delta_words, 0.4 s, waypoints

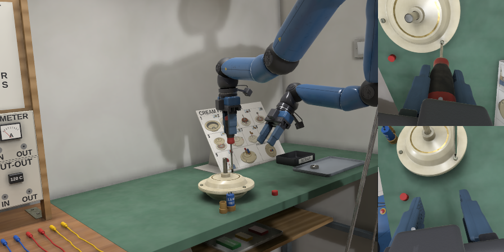R 268 272 1462, -59 74 -32, -48 0 88, 50. L 135 221 1435, 0 100 0, -32 0 95, 30. Base. Camera 438, -1 14 99, 100 6 0

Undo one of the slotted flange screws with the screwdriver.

R right 0 tipaway 0 L left 2 away 1 cw 55 close 30 B500500500
